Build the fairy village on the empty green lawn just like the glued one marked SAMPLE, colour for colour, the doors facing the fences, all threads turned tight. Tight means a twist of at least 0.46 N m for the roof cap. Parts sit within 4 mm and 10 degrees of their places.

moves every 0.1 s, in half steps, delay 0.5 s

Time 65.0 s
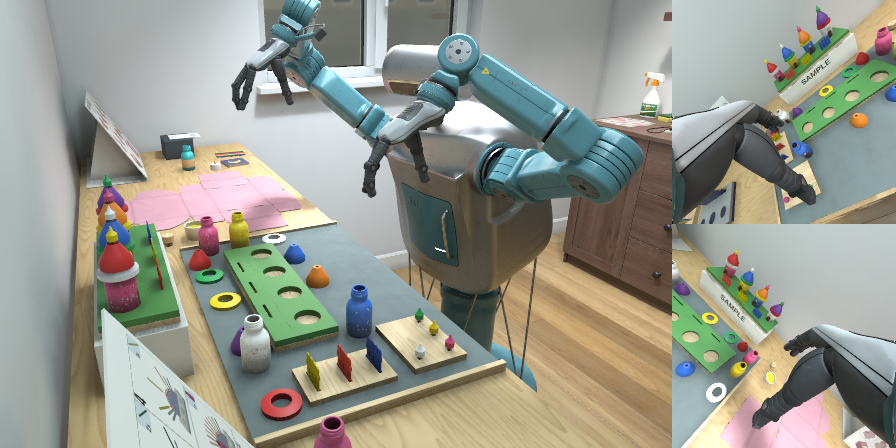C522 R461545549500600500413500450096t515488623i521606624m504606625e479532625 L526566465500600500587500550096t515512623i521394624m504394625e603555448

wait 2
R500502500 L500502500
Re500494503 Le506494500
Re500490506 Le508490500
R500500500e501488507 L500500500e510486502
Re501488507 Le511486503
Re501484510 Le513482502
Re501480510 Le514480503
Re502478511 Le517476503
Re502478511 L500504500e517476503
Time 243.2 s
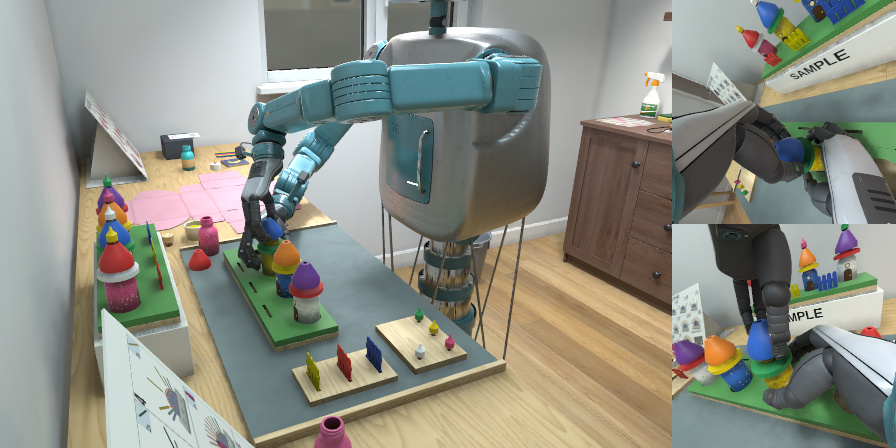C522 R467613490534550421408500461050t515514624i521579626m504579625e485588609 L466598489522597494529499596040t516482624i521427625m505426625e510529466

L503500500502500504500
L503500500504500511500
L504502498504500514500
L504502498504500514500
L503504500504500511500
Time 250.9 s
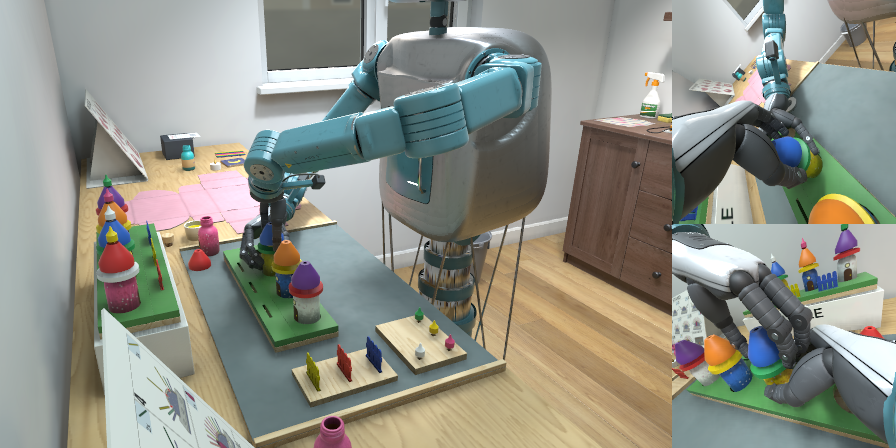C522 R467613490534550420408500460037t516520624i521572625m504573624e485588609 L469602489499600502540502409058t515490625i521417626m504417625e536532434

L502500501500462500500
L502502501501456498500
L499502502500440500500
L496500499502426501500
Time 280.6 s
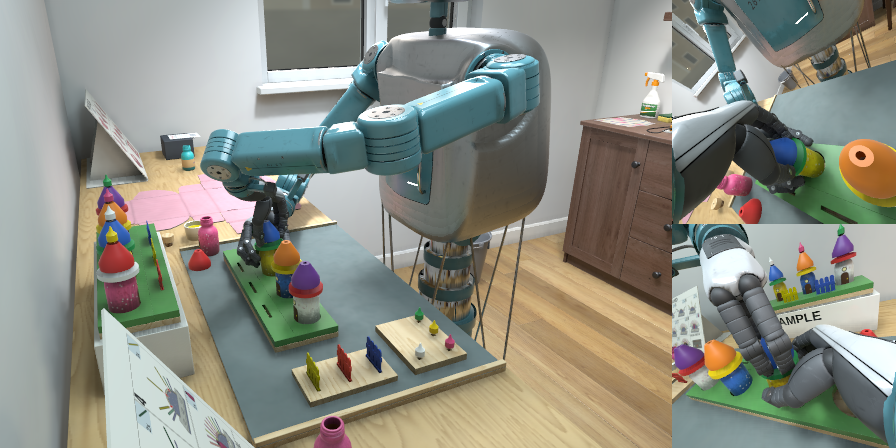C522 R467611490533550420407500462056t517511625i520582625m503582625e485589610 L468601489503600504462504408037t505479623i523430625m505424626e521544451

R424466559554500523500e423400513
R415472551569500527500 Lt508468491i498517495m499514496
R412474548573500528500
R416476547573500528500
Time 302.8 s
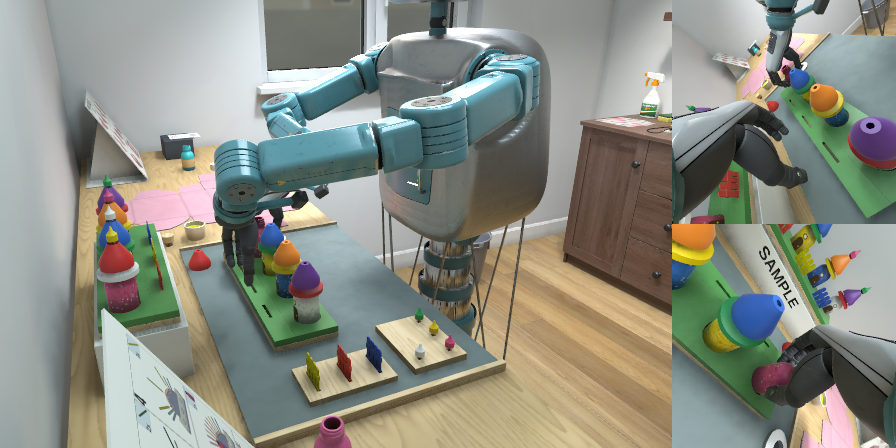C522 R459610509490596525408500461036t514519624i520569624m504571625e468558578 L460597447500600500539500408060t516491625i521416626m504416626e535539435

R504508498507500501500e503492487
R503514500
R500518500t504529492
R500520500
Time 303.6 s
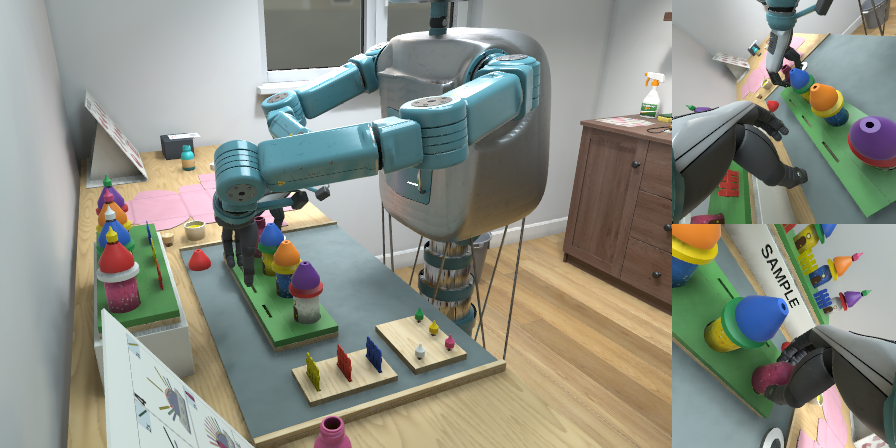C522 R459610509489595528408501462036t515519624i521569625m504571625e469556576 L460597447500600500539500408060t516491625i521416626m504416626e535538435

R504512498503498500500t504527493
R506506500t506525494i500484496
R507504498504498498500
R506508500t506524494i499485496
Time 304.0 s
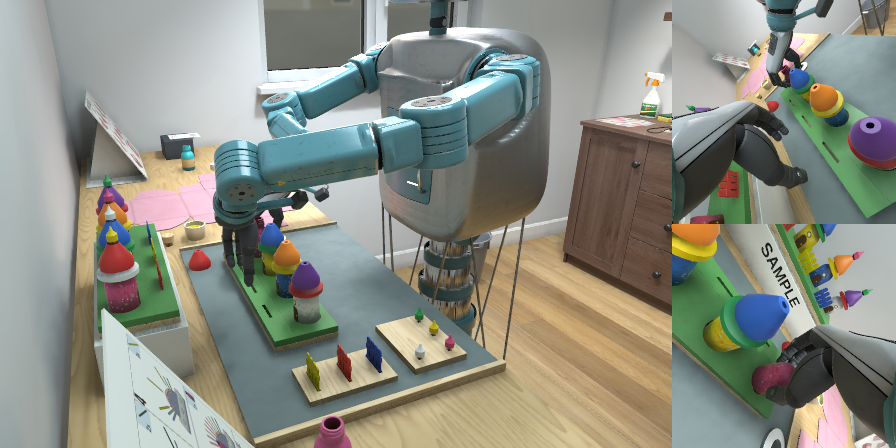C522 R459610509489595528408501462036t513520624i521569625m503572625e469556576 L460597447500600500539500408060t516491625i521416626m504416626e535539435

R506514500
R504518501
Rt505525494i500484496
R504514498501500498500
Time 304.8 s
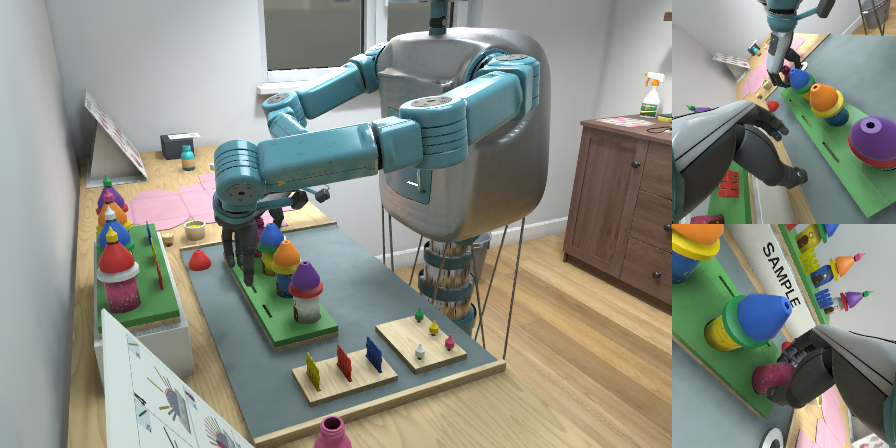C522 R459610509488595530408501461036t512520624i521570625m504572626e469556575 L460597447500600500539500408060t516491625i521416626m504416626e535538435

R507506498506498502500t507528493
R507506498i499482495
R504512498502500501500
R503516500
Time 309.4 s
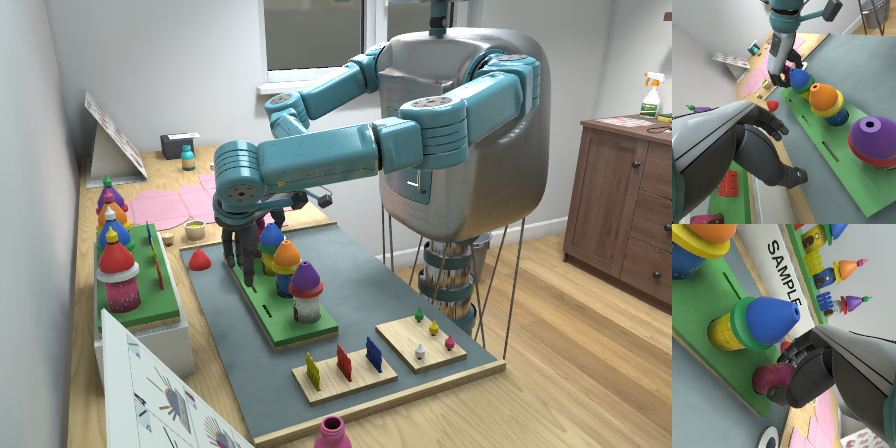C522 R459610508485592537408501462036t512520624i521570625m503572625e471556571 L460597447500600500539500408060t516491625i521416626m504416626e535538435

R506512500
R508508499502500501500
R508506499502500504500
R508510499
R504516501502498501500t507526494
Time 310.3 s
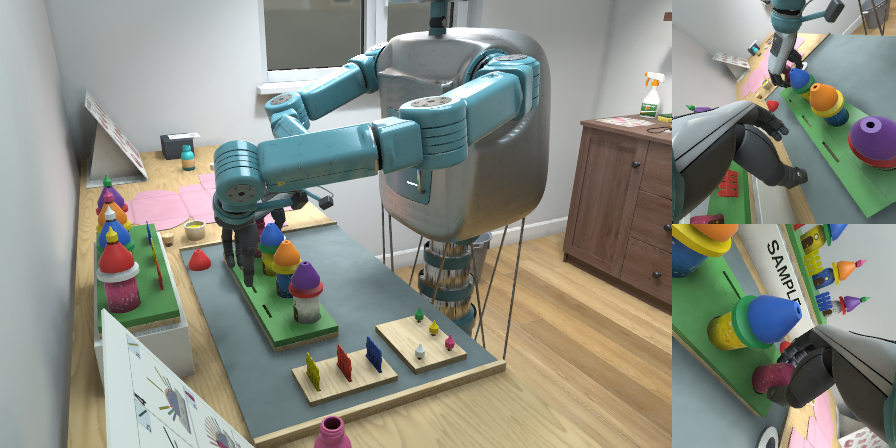C522 R459610508483591537408498461036t513520624i521570625m503572626e471556570 L460597447500600500539500408060t516491625i521416626m504416626e535539435

R504508498501500496500t505526493i500485496m501491497
R504504498501500493500
hold
R502512501i499483496m501490497
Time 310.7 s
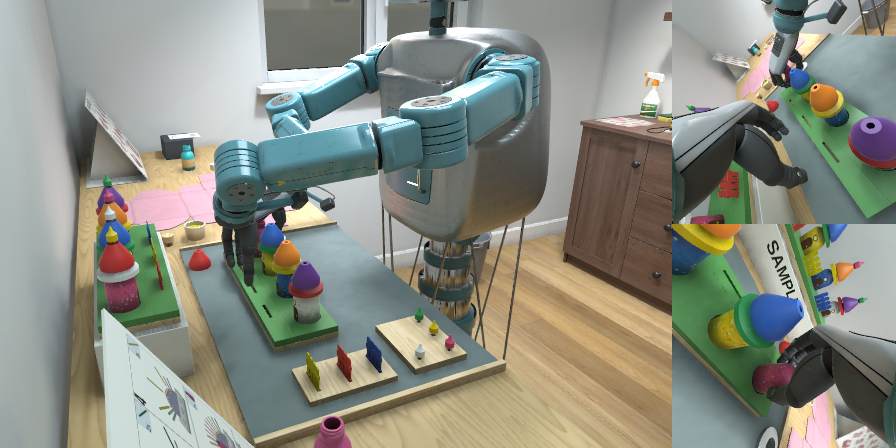C522 R459611509482591537408497461036t512520624i520569625m503572626e471557570 L460597447500600500539500408060t516491625i521416626m504416626e535538435

R503516503
R504516501t505527493
hold
hold
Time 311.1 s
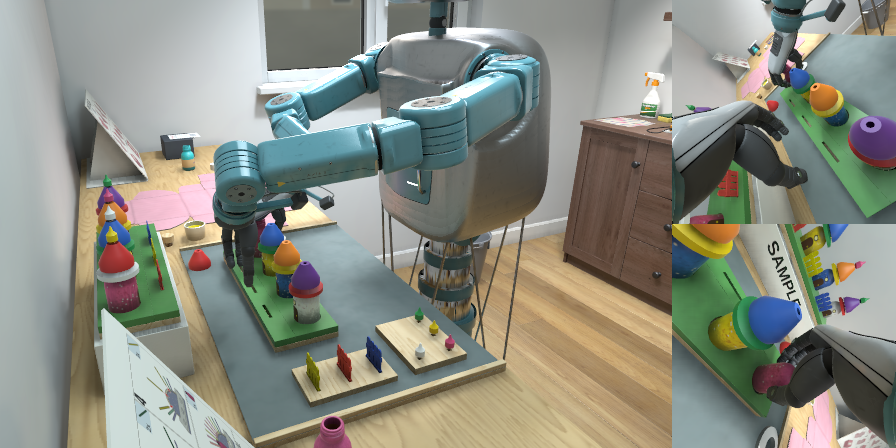C522 R459610508484592537408500461036t513520624i521570625m503572626e471556570 L460597447500600500539500408060t516491625i521416626m504416626e535539435

R503506500t506526493
R503496500e496490499
R502494504
R499496507501500498500t504525494
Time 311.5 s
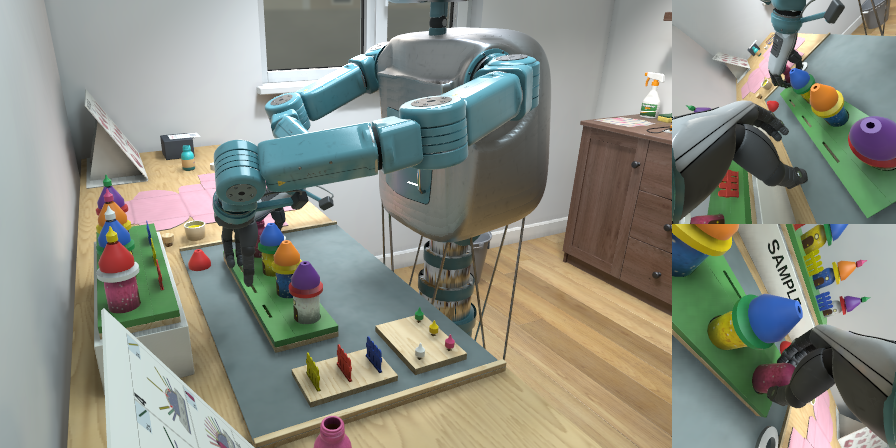C522 R459611508484592537408499461036t511520624i520570625m503573626e471557571 L460597447500600500539500408060t516491625i521416626m504416626e535538435

R499496507
hold
Rt501524494i500484495m501492497
R498500499t501523494
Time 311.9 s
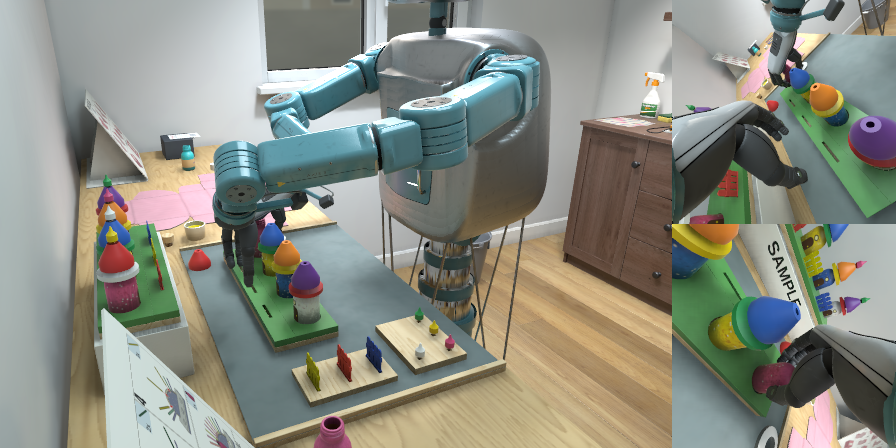C522 R460610508485592537408500461036t514520624i521570625m503572626e471555571 L460597446500600500539500408060t516491625i521416626m504416626e535539435

Ri500485496
hold
R500500500497500500500
R498498499494500500500t502525494
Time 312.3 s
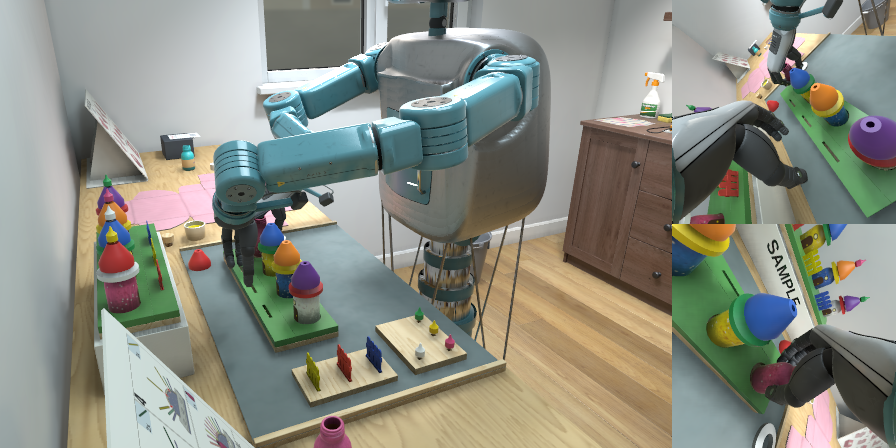C522 R460609509485592537408501461036t514520624i521570625m503572626e470555571 L460597447500600500539500408060t516491625i521416626m504416626e535539435

R498500499493500502500
R500502500
R500506500
R500506500
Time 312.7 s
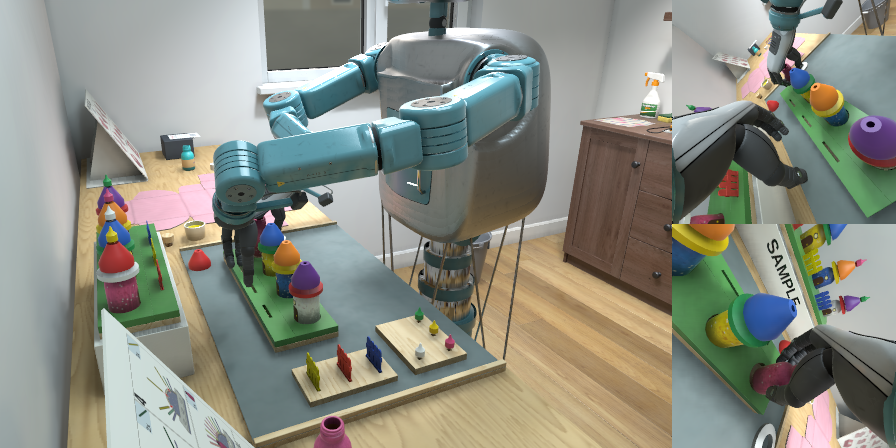C522 R459609509485592537408500461036t513520624i522570625m504572625e470555571 L460597447500600500539500408060t516491625i521416626m504416626e535539435

R500508500
R499510502
R497512503
R497514503i499484495
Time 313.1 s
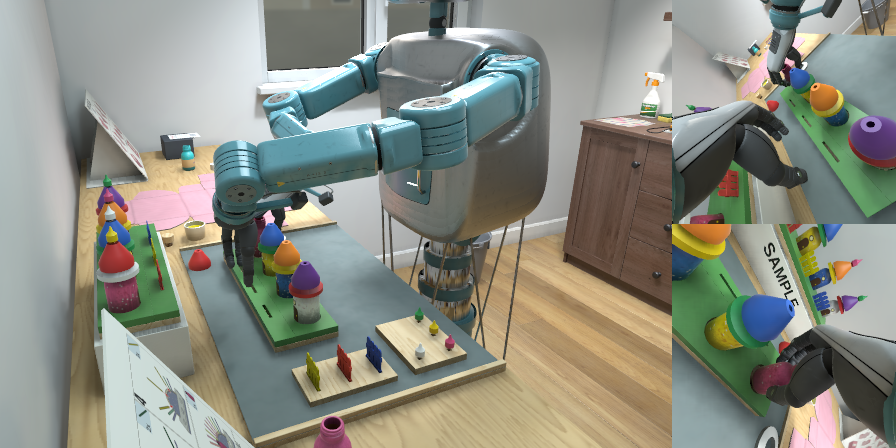C522 R459609509484593534408498461036t513520624i522570625m504572625e470556572 L460597447500600500539500408060t516491625i521416626m504416626e535539435

hold
R497498503t503527493i498483495m501491498
hold
hold
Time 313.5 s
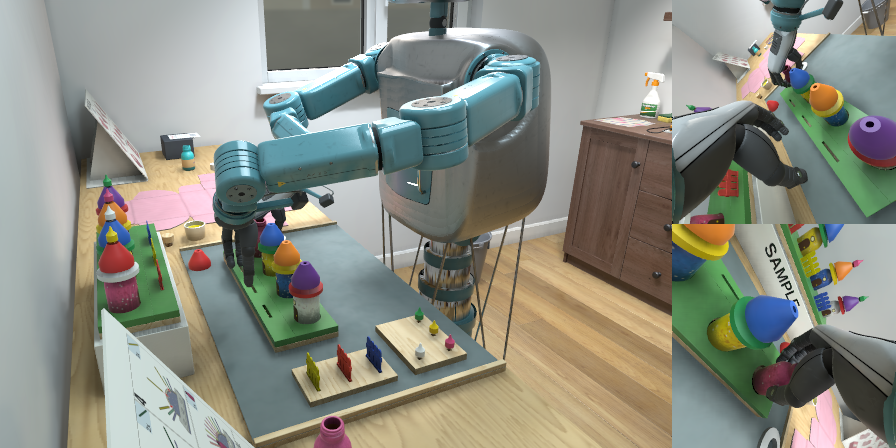C522 R459610508484593534408498461036t513520624i522570625m504572625e470556572 L460597447500600500539500408060t516491625i521416626m504416626e535539435

hold
hold
hold
R498500509491500498500
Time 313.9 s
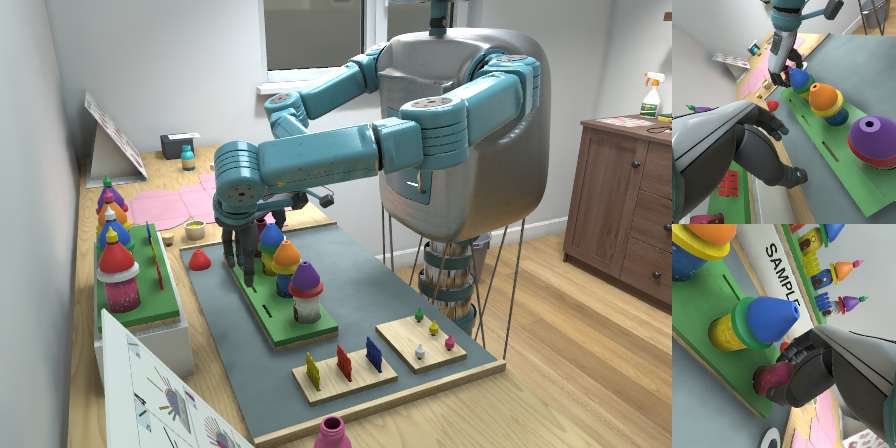C522 R459610508484593534408498461036t513520624i521569625m504572625e470556572 L460597447500600500539500408060t516491625i521416626m504416626e535539435

R497498510484500497500
R498500509487500497500
hold
hold
R499500502
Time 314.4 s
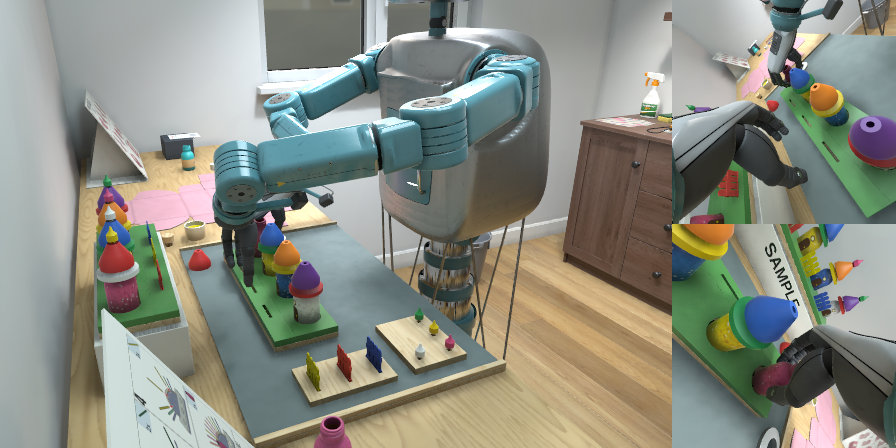C522 R459610509484593532408498461036t513520624i521569625m504572625e470556573 L460597447500600500539500408060t516491625i521416626m504416626e535539435

R499496504498500499500
R499494504488500492500
R499494504481500489500
R499496502484500491500
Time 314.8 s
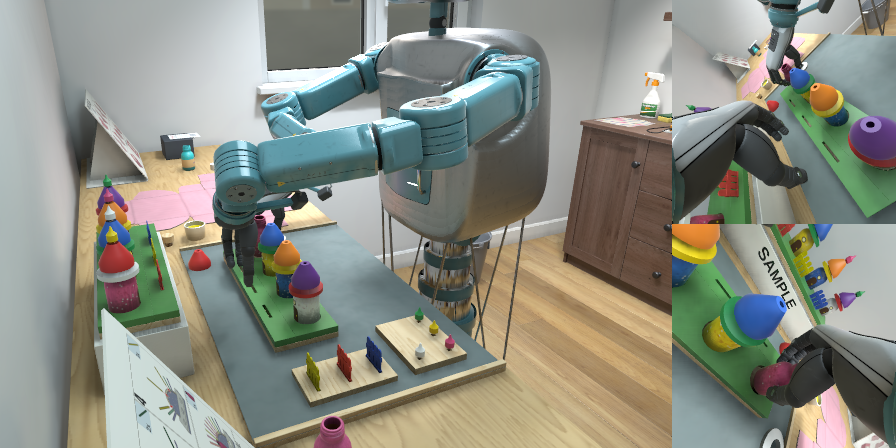C522 R459609509486595527408497461036t513520624i521569625m504572625e468557576 L460597447500600500539500408060t516491625i521416626m504416626e535539435

hold
hold
hold
hold
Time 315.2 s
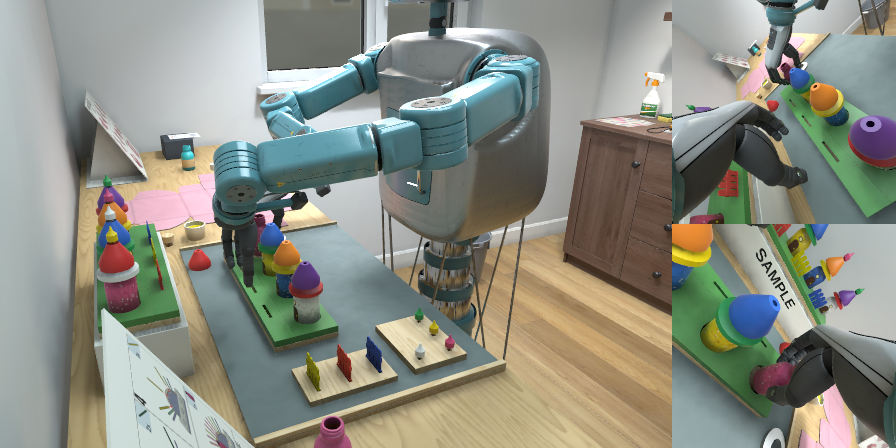C522 R459609510490597520408498462036t513520624i521569625m504572625e467558581 L460597447500600500539500408060t516491625i521416626m504416626e535539435

Rt504526493i499484495m500492498
R501500498
R501502498
R501504498
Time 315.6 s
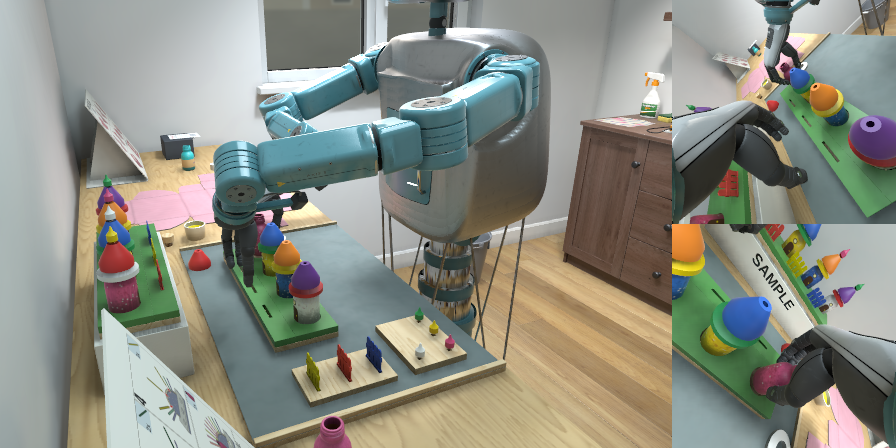C522 R459608510491598517408498462036t513520624i521569625m504572625e466558582 L460597447500600500539500408060t516491625i521416626m504416626e535539435

R500506500
R500506500
R500508500
R500508500
R500508500
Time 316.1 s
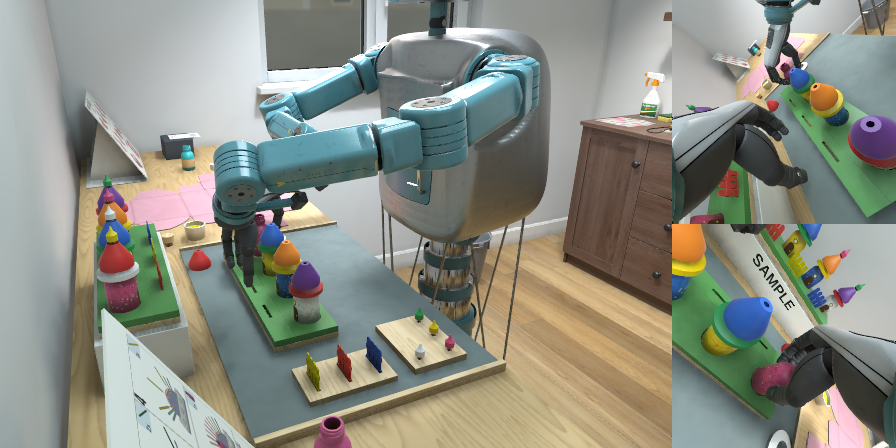C522 R459609509491598517408498462036t513520624i521570625m504572625e467558582 L460597447500600500539500408060t516491625i521416626m504416626e535539435

R502508501
R503508500
R501508498
hold
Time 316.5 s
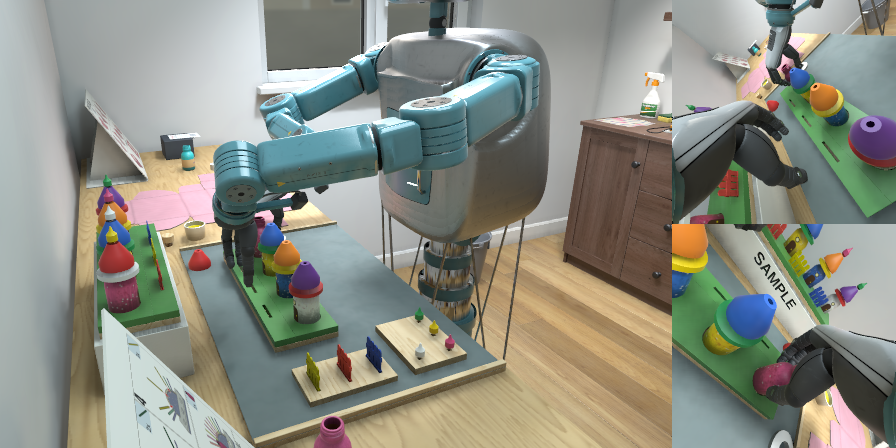C522 R459610509491598517408498462036t513520624i521570625m504572625e467559582 L460597447500600500539500408060t516491625i521416626m504416626e535539435

hold
hold
R503504500
R502500501
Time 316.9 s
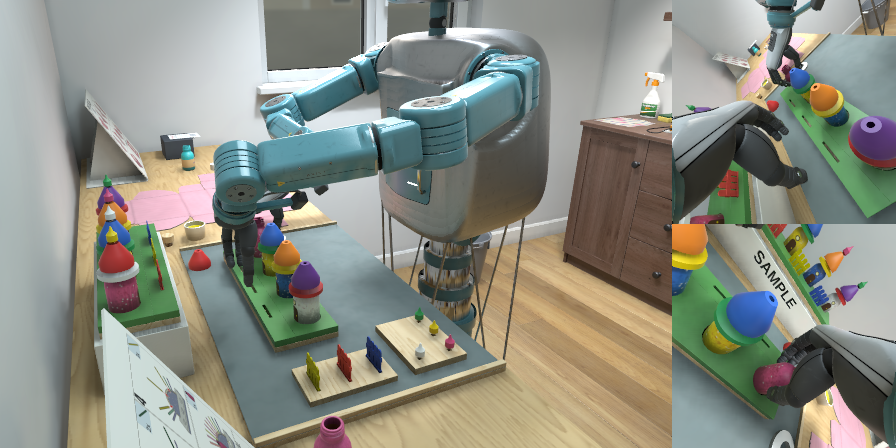C522 R459611510491598517408498462036t512520624i521569625m503572625e467559582 L460597447500600500539500408060t516491625i521416626m504416626e535539435

R500498503
R499498504
R499500502503500503500
R500500497507500504500
R504502493513500503500
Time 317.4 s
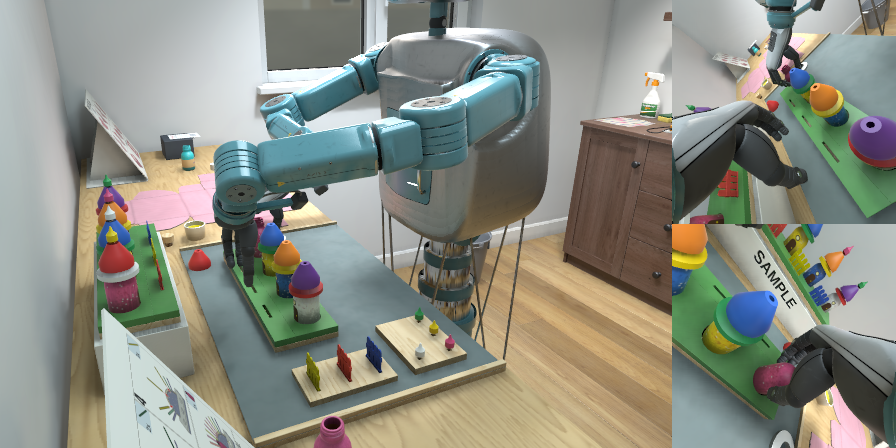C522 R459611510491598517408498462036t512520624i521570625m503572626e467559582 L460597447500600500539500408060t516491625i521416626m504416626e535539435

R502506491516500503500
R504506493513500503500
R502506494507500504500
hold
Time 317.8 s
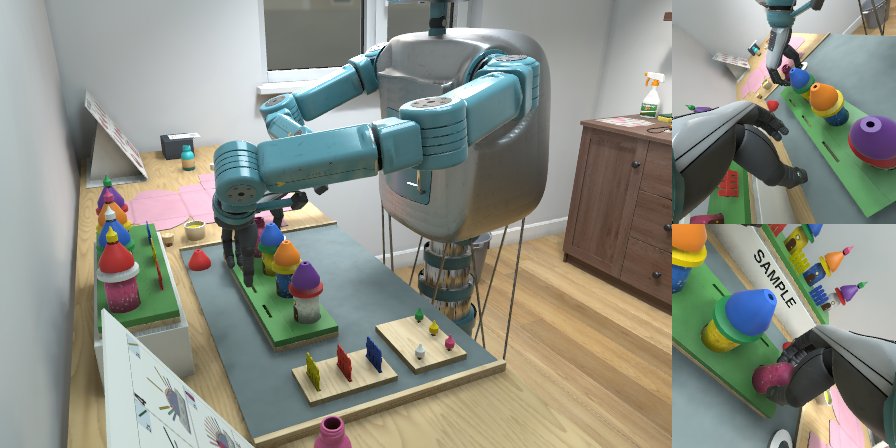C522 R459611510490598519408498461036t513520624i521570625m504572625e467559581 L460597447500600500539500408060t516491625i521416626m504416626e535539435

hold
hold
Rt502514497i500491498m500496499
Rt501500500i500499500m500499500
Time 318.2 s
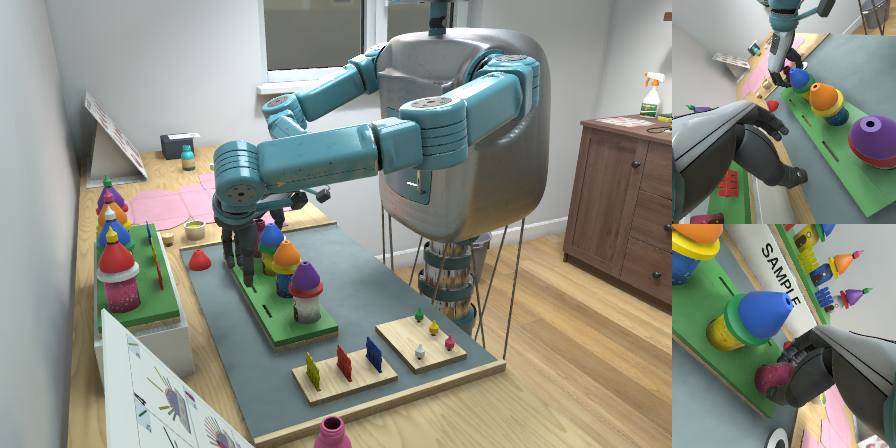C522 R459612509488595527408499462036t513520624i521570625m504572625e469558576 L460597447500600500539500408060t516491625i521416626m504416626e535539435

Rt500499500i500501500m500501500
R500500500t500499500i500502500m500502500
Rt500499500i500502500m500503500
Rt500498500i500503500m500503500
R500496500t501493500i500509500m500508500
R500490500t502491500i500512500m501510500e496488499
R500468500t502493500
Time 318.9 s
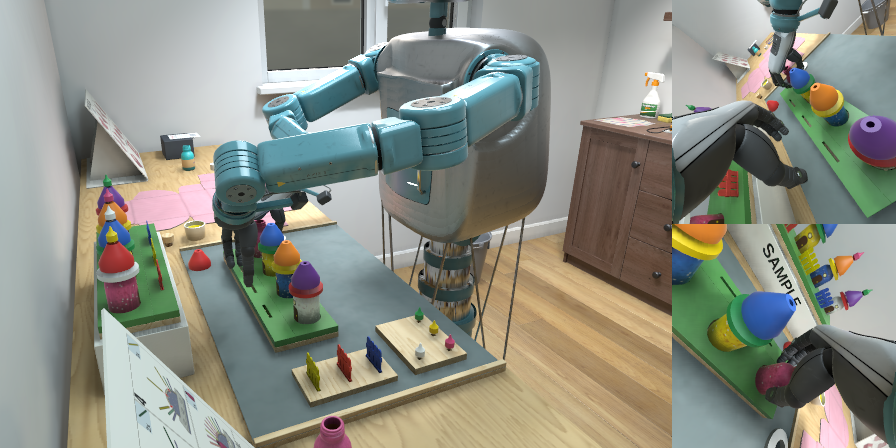C522 R459612509488595528408499461040t513517624i521571625m503574626e469558576 L460597447500600500539500408060t516491625i521416626m504416626e535539435

R500446503i500505500
R502436520495500496500
R501440543490500494500
R503468574482500493500
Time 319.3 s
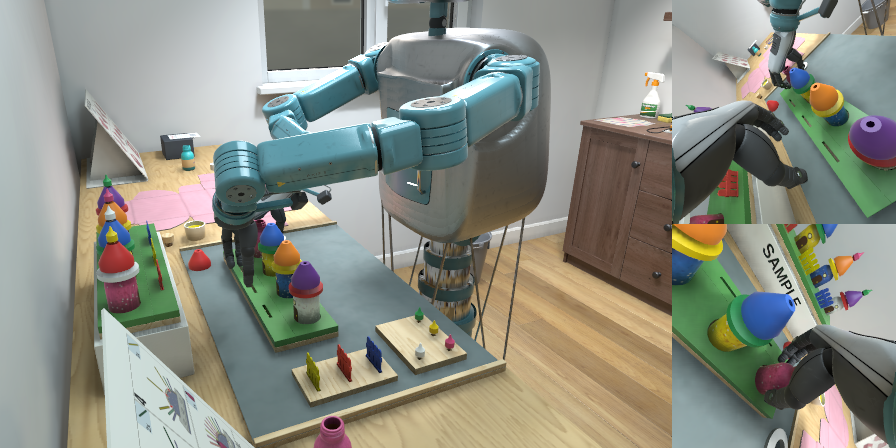C522 R459611509488595528408499461054t514511624i521580625m503581626e469558576 L460597447500600500539500408060t516491625i521416626m504416626e535539435

R505496596478500489500e475512623
R507516606476500488500e485518642
R507526603476500488500e500518645
R507546585479500490500e514524625
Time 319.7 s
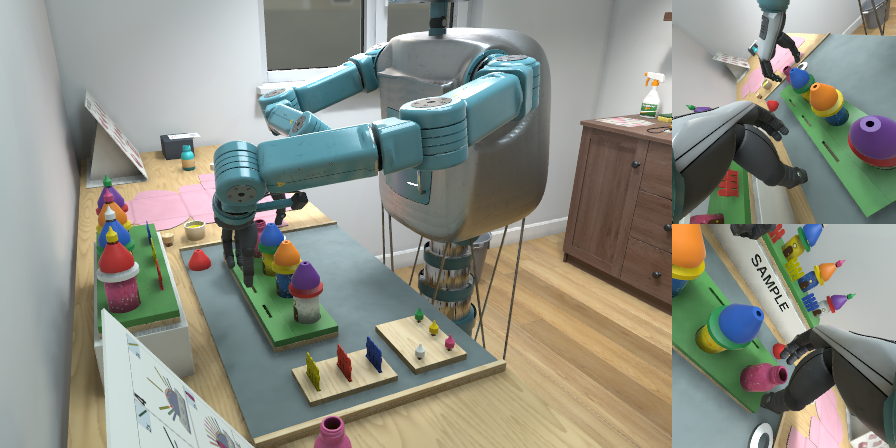C522 R460599513489597524408499461062t515508624i521585625m504585626e465553581 L460597446500600500539500408060t516491625i521416626m504416626e535539435

R505560559485500493500
R504562532
R500550513
R500528503
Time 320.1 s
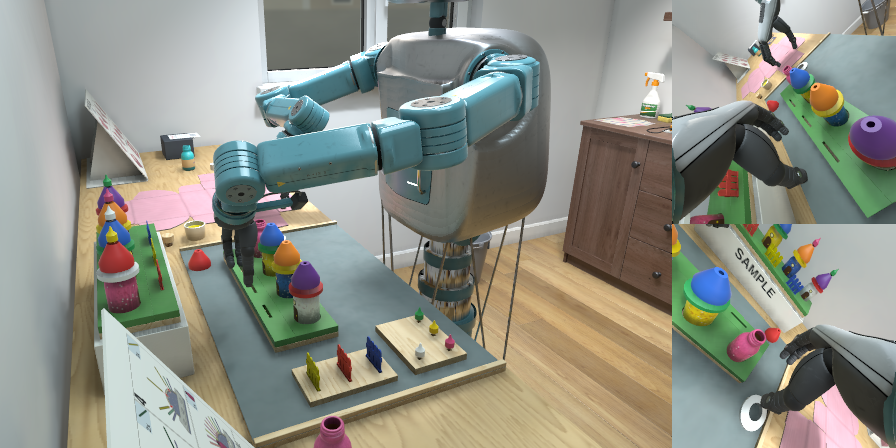C522 R461601532496600507408499461062t515508624i521585625m504585626e462556608 L460597447500600500539500408060t516491625i521416626m504416626e535539435

R500510500498500499500
hold
hold
hold
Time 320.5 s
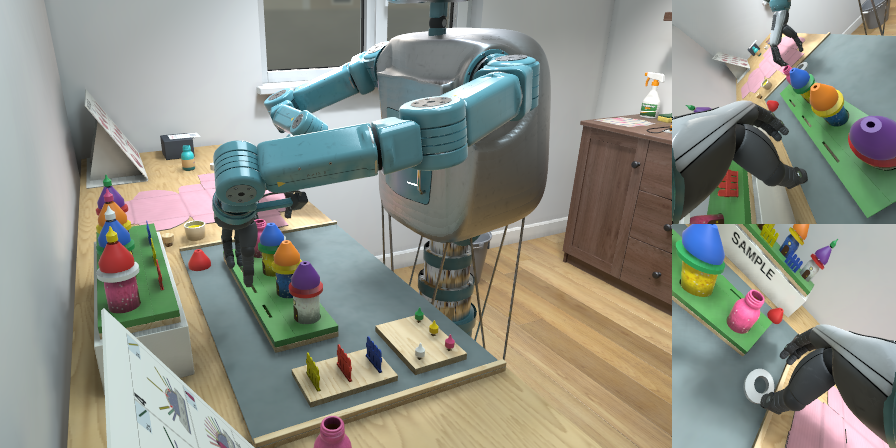C522 R462612540500600500408500461062t515508624i521585625m504585626e466561621 L460597447500600500539500408060t516491625i521416626m504416626e535539435

Ri500502500m500499499
Rt500496501i499507501m500488496
Rt500488501i497514501m500469481
Rt500483499i495516499m501463463
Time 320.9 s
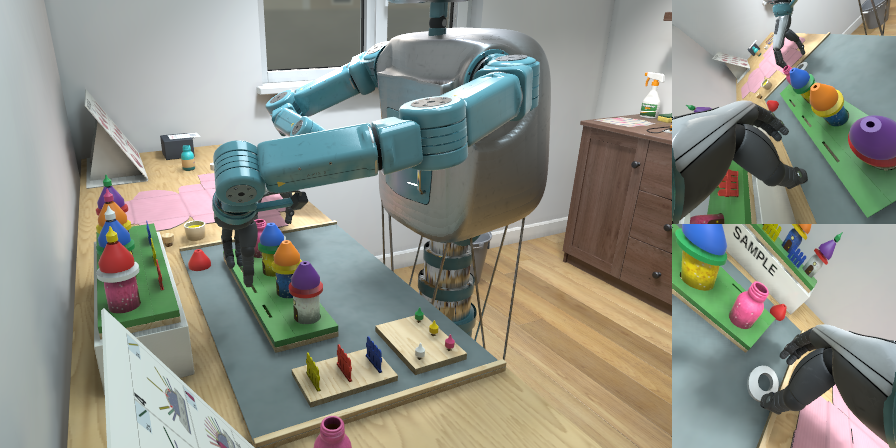C522 R462613540500600500408500461062t515508624i521585625m504585626e466562622 L460597447500600500539500408060t516491625i521416626m504416626e535539435

Rt500485497i495512497m502473459
Rt500491498i497506498
hold
Rm500500494
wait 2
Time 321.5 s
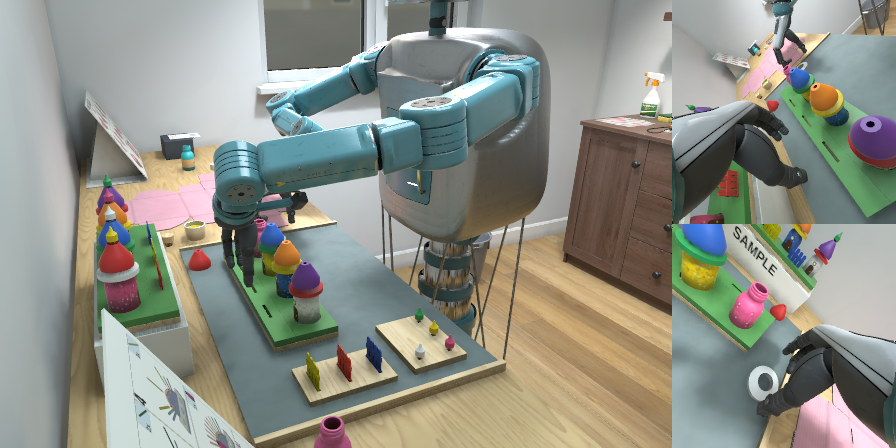C522 R462613540500600500408500461066t515494625i517602625m505549596e466562622 L460597447500600500539500408060t516491625i521416626m504416626e535539435

R500504500t500511502i500495502
R500508500t500516502i500489502
R500514500t500515499i500489501
R500516500t500510494i500488496
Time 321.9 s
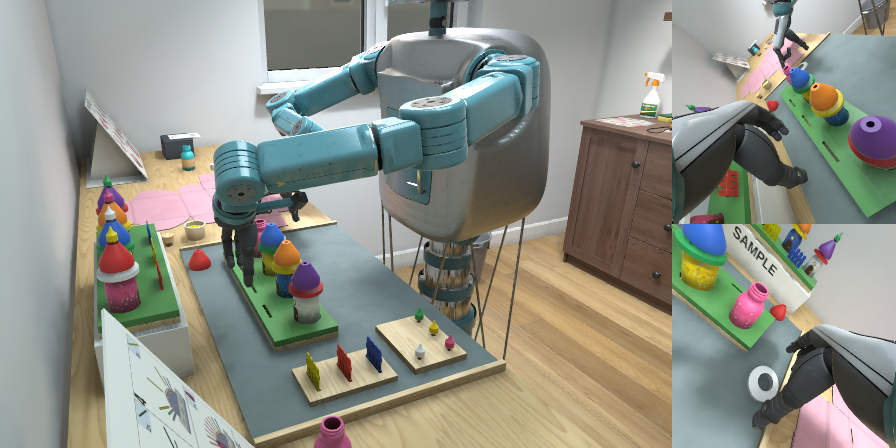C522 R462613540500600500408500461072t515487623i515605624m506543576e466562622 L460597447500600500539500408060t516491625i521416626m504416626e535539435

R500520500t501504497i500491494
R500522500t500502496i500495495
R500522500t500504502i500495500m500500499
R500520500t503500498i500500499
